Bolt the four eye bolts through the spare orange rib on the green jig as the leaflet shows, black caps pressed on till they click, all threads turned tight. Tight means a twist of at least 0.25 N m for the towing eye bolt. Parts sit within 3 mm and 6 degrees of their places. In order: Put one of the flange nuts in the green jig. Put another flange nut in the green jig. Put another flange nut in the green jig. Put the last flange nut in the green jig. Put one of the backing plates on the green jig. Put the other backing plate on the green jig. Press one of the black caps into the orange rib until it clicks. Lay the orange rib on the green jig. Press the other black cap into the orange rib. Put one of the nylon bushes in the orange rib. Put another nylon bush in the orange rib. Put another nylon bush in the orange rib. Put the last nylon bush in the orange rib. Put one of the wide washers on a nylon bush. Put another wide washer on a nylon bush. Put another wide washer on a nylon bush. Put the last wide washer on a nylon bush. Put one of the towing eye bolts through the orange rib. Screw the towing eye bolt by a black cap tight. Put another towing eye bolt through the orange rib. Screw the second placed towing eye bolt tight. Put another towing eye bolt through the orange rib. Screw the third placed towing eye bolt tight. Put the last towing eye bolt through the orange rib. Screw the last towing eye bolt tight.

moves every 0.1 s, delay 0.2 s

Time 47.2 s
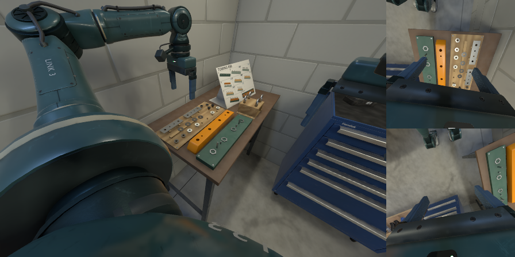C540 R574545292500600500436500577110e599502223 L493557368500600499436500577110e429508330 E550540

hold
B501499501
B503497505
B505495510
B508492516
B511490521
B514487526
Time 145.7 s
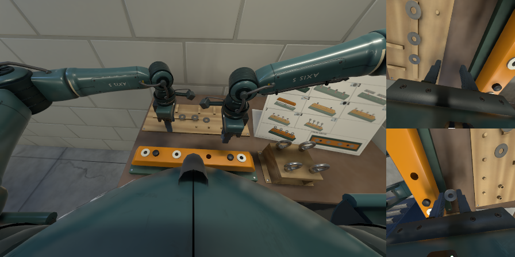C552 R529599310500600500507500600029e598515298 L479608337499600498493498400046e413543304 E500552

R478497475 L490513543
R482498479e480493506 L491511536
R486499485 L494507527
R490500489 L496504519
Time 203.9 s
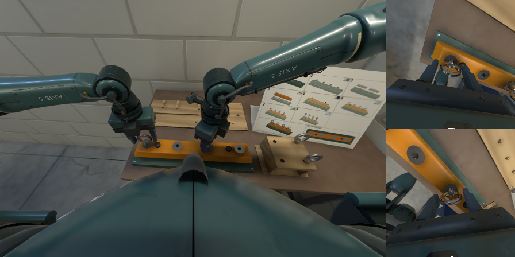C552 R517595305500600500546500589055e586511302 L462597308500600499597500523057e389539288 E500552

R500500500500450500490 L500500500500450500460
R500500501500488500472 L500500500500487500500
R500500500500531500500e498495499 L500500500500529500500e500497500
R500501500500553500500 L500500500500551500500
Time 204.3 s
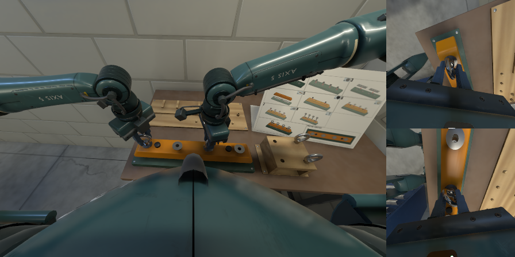C552 R517595305500600500466500594027e587514303 L462597308499600499549501587017e390540288 E500552

R500501500500557500500e496491498 L500500500500555500500
R500500500500557500500 L500500500500556500500
R500500500500558500500 L500500500500556500500
R500500500500557500500e495491498 L500500500500555500500
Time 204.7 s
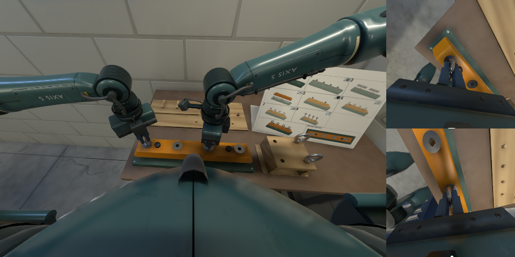C552 R517595305500600500538500592009e586511302 L462597308499600499594501534009e390539288 E500552

R500500499500558500500 L500500499500556500500
R500500499500558500500e494488497 L500500499500556500500e499497499
R500500499499557500500 L500500500500555500500
R500500500499557500500 L500500500499555500500
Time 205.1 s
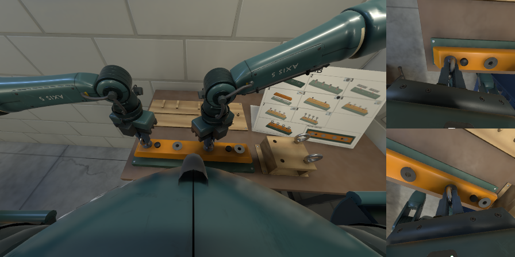C552 R517595305500600500590500543009e584508302 L462597308499600499593501464009e390539288 E500552

R500500500499558500500e492488496 L500500500499554500500
R500500499500558499500 L500500500500545500500
R500500499500554499500 L500500499500535499500
R500500499500534500500 L500500500500530499500e499497499
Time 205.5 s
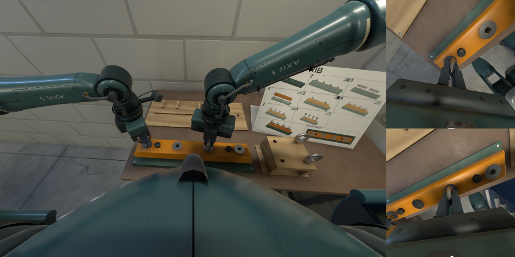C552 R517595305500600500588500452009e581502300 L462597308499600499532499405009e390539288 E500552

R500500500499513500500 L500500500500527500500
L500500500500517500500
hold
R499500500500500500500
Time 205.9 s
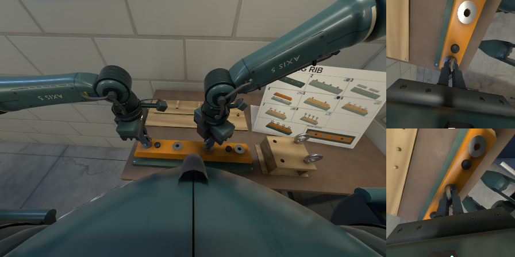C552 R517596305500600500562500421009e580500299 L462597308499600499494499400009e390538288 E500552

hold
R499500500500496500540 L500500500500496500540
R500500500500477501540 L500500500500477500540
R500500500500456501540 L500500500500456500540
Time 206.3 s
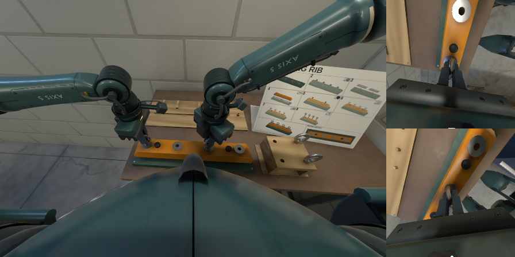C552 R517596305500600499562499422009e579500299 L462597308499600499489499401009e390538288 E500552

R500500500500445500537 L500500500500444500540
R500501500500442500500 L500500500500442500540e499499500
R500500500500442500500 L500500500500442500540
R500500500501442500500e505508502 L500500500500442500540
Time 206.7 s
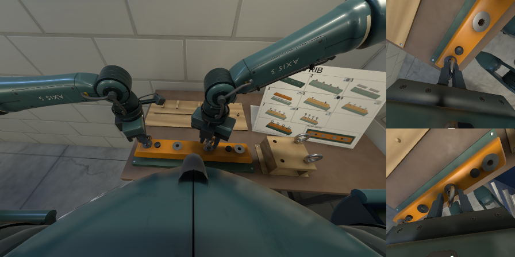C552 R517595305500600499596500473044e583505301 L462597308499600499550499413009e390539288 E500552

R500500500500443500500 L500500500500443500536
R500500500500442500500 L499500500500442500500
R500500500500443501500e505508502 L500500500500443500500e500499500
R500500500500442501460 L500500500500442500460
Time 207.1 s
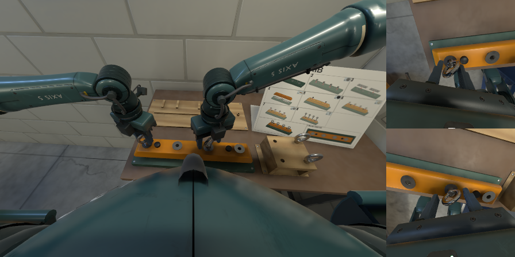C552 R517595305500600500584500554058e585509302 L462597308500600499598500479045e390539288 E500552

R500500500500443500460 L500500500500443500460
R500501500500444500460 L500501500499443500460
R500500500500443500460e503506501 L500501500499443500460e501499501
R500500500500450500464 L500501500500450500490
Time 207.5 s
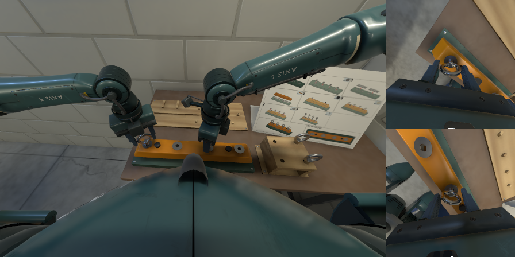C552 R517596305500600500517500599041e587513303 L462597308500600499581501559048e390540288 E500552

R500500500500489500500 L500501500500489500490
R500500500500531500500 L500501500500531500490
R500500500500553500500e497492498 L500501500500553500500
R500500500500558500500 L500501500500558500500
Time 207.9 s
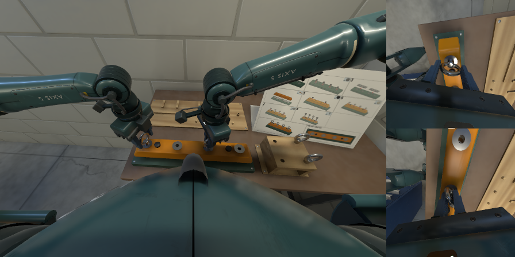C552 R517595305500600500477500597009e587514303 L462597308500600499552501586048e390539288 E500552

R500500500500557500500 L500501500500558500500e500498500
R500500500500558500500 L500500500500558500500
R500500500500558500500e495488497 L500500500500558500500
R500500500499558500500 L500500500500558499500
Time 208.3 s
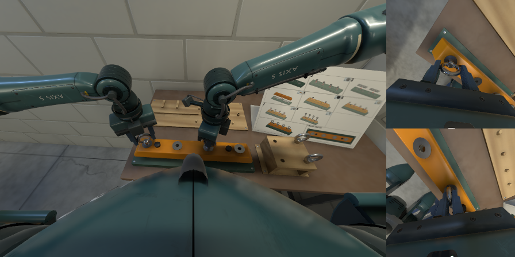C552 R517596305500600500556500583009e586511302 L462597308499600499598501520048e390539288 E500552

R500500499499558500500 L500500500500558499500e499499498
R500500499500558499500 L500500500500558500500
R500500499500558499500 L500500500500558500500
R500500499499558500500e493489496 L500500500500556499500e499498499
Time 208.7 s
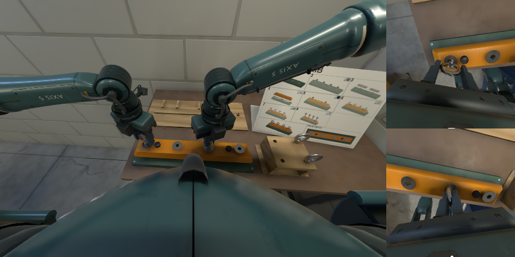C552 R517596305500600500599500513009e583506301 L462597308499600499580500441048e390539288 E500552

R500500500499558500500 L500500500500546499500
R500500500500554500500 L500500499500536500500
R500500500500534500500 L500500499500530500500
R499500500500513500500 L500500500500527500500
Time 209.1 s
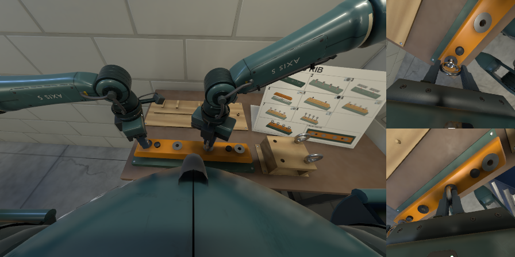C552 R517595305500600500576500435009e581501299 L462597308499600499520499402048e390538288 E500552

R499500500 L500500500499517500500
L500500500499507500500
hold
hold
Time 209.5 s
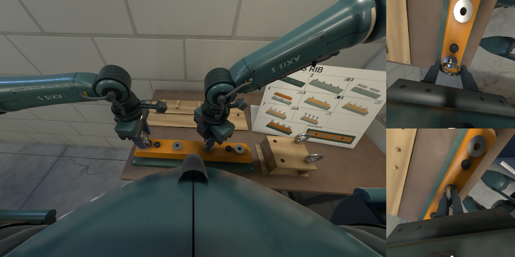C552 R517595305500600500561500421009e580501299 L462597308499600499489499401048e390538288 E500552

R499500500500477500540 L500500499500476500510
R499500500500453500540 L500500499500453500500e501498501
R500500500500443500540 L500500500499443500500
R501500500500443500535 L500500501500443500500
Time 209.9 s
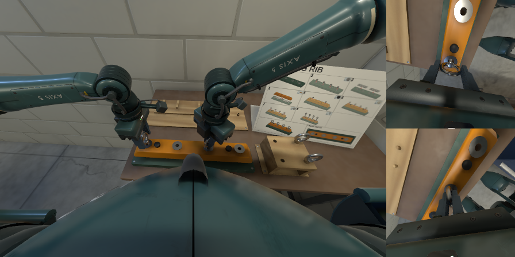C552 R517595305500600500577500436019e582503300 L462597308499600499511499401057e390538288 E500552

R501500500500443500500e505508502 L500500500500443500500
R500500500500443500500 L500500500500443500500
R500500500500443500500 L500500500500443500500e499499500
R500500500500443500500 L500500500500443500500
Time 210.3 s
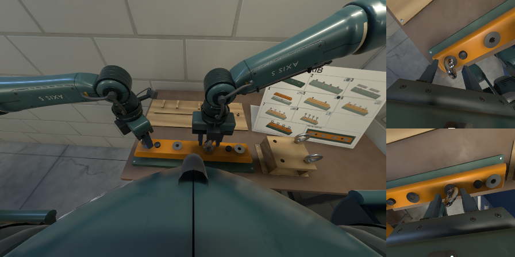C552 R517595305500600499599500515055e584507301 L462597308499600499581500441058e390539288 E500552

R500500500500442501500 L500500500500442500500
R500501500500442501460 L500500500500442500460
R500501500500442500460e503507502 L500500500500442500460e500499500
R500500500500443500460 L500500500499443500460
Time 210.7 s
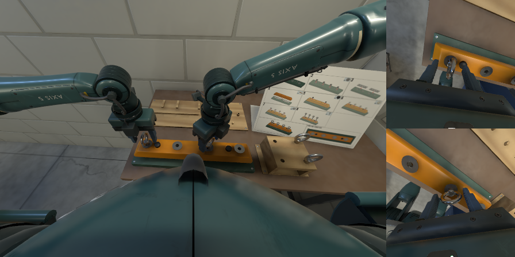C552 R517595305500600499564500577058e586511302 L462597308500600499599501510058e390539288 E500552

R499500500500443500460 L500500500499443500460
R500500500500448500464 L500501500500451500460
R500500501500473500500 L500501500500489500500
R500500500500502500500e500497499 L500500500500531500500e500497500
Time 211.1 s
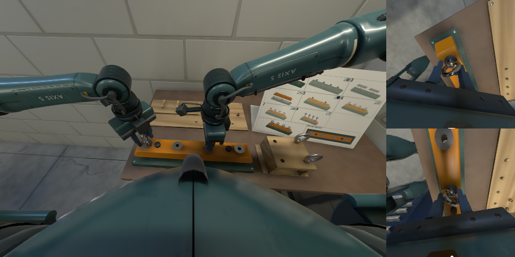C552 R517596305500600499476501597023e587515303 L462597308500600499551501586027e390540288 E500552

R500500500500521500500e498494499 L500500500500553500500
R500500500500527500500 L500500500500557500500
R500500500500529500500 L500500500500557500500
R500500500500527500500 L500500500500557500500
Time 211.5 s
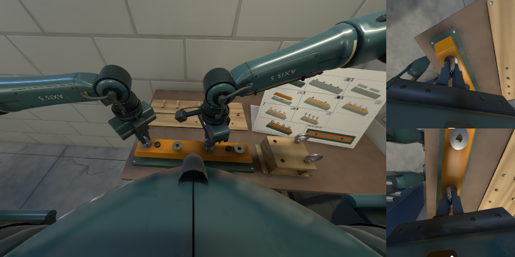C552 R517596305500600499480501598009e587514303 L462597308500600499582501557009e390539288 E500552

R500500500500517500500 L500500500500558500500
R500500500500507500500 L500500500500558500500e499498500
L500500499500558499500
L500499499500558499500
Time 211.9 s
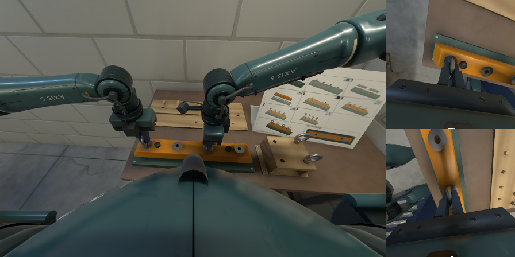C552 R517596305500600499509501600009e587514303 L462597308499600499598501478009e390539288 E500552

L500499500500557500500
L500499500500556500500e500496501
L500499500500547500500
L500499500500535499500
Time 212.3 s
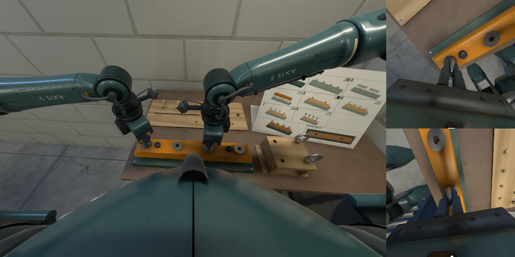C552 R517596305500600499509501600009e587513303 L462597308499600499549499413009e390538288 E500552

L499499500500530499500
L499499500500527500500
L499499500501518500500
hold
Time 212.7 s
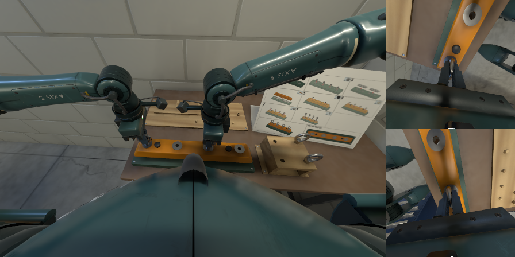C552 R517596305500600499509501600009e587513303 L462597308499600498505498400009e390538288 E500552

hold
hold
L500500500500500500500
hold
hold
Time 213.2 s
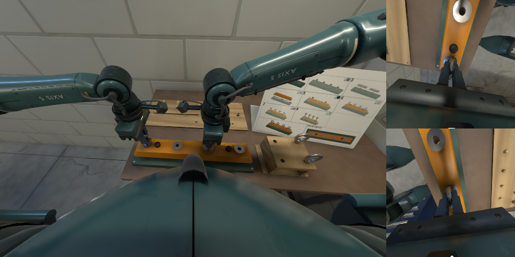C552 R517596305500600499510501600009e587513303 L462597308499600499490499400009e390538288 E500552

hold
R500500500500512500500 L500499500500501500515
R500500500500521500500 L500499500500502500500
R500500500500517500500
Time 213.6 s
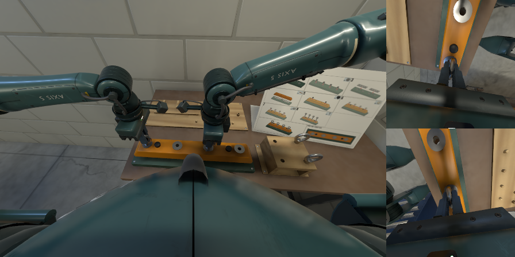C552 R517596305500600499515501599009e587513303 L462597308499600499491499400011e390538288 E500552

hold
L500497500
L500495500
L500493499
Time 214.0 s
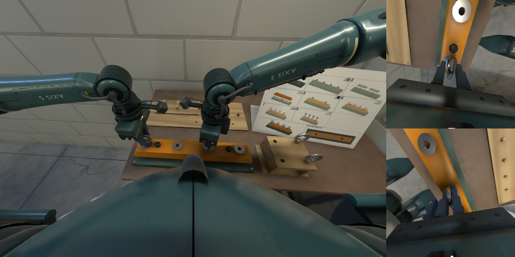C552 R517596305500600499528501596010e587513303 L462597308499600499489499401024e390538288 E500552

L500493499
L500494500
L500494500
L500492500
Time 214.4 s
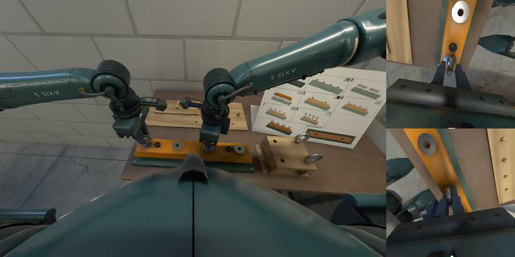C552 R517596305500600499528501596010e587513303 L462594308499600499489499401024e390537288 E500552

L500490500
L500490501
L500490500
L500490500
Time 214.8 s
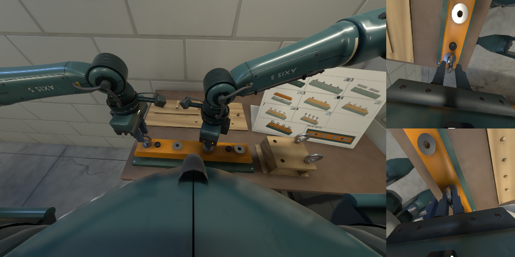C552 R517596305500600499528501596010e587513303 L462590308499600499489499401024e390536288 E500552

L500490500500497500500
L496491501500482500500
L491492502500466500503
L489493502500455500500
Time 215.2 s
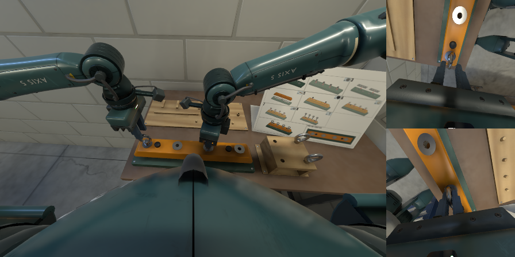C552 R517596305500600499528501596010e586513303 L461586308499600499499499400024e389534287 E500552

L488495501500452500500e492494490
L488496501500451500500e493493490
L488497502500451500500
L488497502500450500500
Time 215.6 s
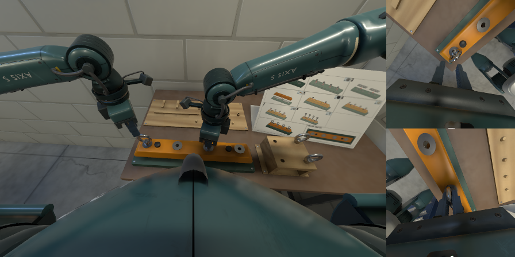C552 R517595305500600499528501596010e587513303 L457583309499600499555500416027e387532284 E500552

L488497502500450500500
L488497501500450500500
L488498501500452500500
L488498502500451500500e495496491
